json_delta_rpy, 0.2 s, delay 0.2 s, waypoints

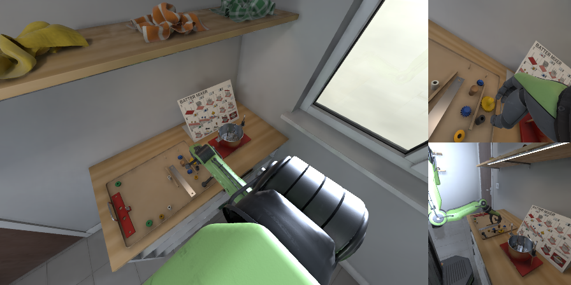R 479 -239 118, 4 -1 -100, 97 -24 4, 37, tips 15 21 124, 23 73 125, 6 73 125, -10 40 66. Base. Head -41 53. Camera 106 -49 800, 46 -40 -80, -65 -76 0

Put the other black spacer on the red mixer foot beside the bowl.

{"arm": {"position": {"x": -4.1, "y": 5.2, "z": -42.8}, "rotation": {"roll": 0.6, "pitch": 1.8, "yaw": 0.7}, "thumb": {"thumb_x": 0.3, "thumb_y": 0.5, "thumb_z": 0.0}, "index": {"index_x": -0.1, "index_y": -0.8, "index_z": 0.1}, "middle": {"middle_x": 0.0, "middle_y": -0.9, "middle_z": 0.1}, "ring": {"ring_x": 0.0, "ring_y": 0.1, "ring_z": -0.2}}, "head": {"pan": 0.1, "tilt": 0.0}}
